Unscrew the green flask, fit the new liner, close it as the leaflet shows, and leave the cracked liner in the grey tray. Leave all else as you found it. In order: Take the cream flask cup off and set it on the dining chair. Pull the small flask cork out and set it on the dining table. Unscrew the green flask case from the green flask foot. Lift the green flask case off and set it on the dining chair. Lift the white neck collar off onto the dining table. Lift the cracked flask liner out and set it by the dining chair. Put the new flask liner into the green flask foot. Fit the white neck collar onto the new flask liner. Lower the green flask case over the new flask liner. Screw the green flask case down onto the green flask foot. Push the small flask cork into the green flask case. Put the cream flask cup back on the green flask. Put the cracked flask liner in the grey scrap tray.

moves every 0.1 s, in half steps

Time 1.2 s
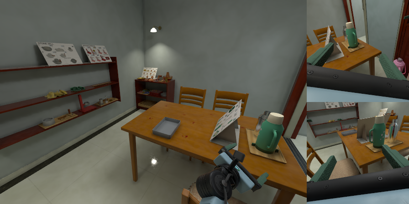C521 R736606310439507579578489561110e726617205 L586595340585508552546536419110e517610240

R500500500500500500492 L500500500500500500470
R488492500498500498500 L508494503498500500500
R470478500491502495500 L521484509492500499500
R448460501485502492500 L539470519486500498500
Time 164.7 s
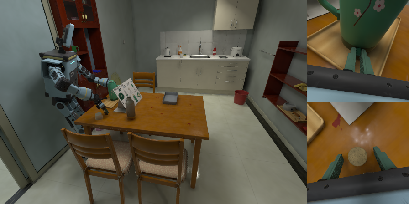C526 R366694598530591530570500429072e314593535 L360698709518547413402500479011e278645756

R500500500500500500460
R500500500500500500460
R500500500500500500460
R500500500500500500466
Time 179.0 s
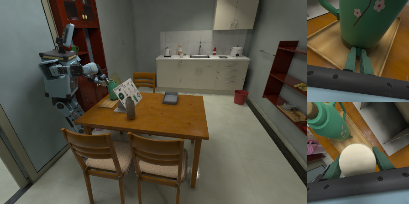C526 R362633655525591532578500437068e336571560 L360698709518547414402500479011e278645756

R507444592502490500500e531470580
R507446592502490500500
R509442593500488498500
R509446591500488500500
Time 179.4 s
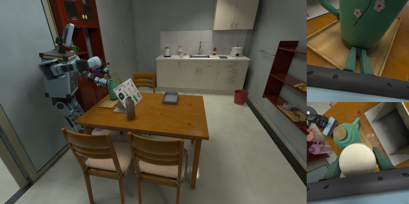C526 R363621676522591534583500444068e342565578 L360698709518547413402499479011e278645756

R509446591500490500500
R508450588502490500500
R506474576500490498500
R506502560500492498500
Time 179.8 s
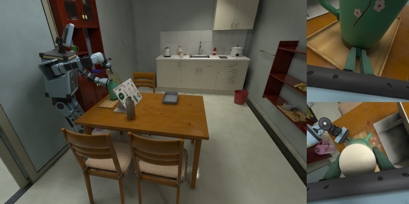C526 R365613694520591535587500451068e344562596 L360698709518547414402499479011e278645756

R504540535502492500500e505518533
R502566514502494500500
R501560504500496498500
R500540502
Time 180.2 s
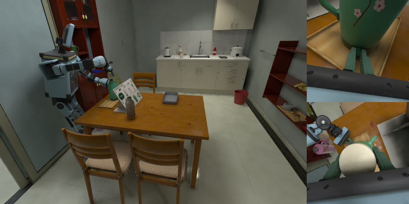C526 R366625697519591536589500454068e345567601 L360698709518547414402499479011e278645756

R498520500500498500500
hold
hold
hold
R500514500
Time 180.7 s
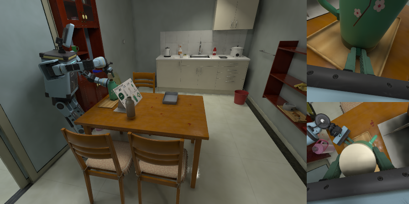C526 R365627697518591537589500455068e345569601 L360698709518547414402499479011e278645756

R500526498
R500532498
R500530500
R500530500
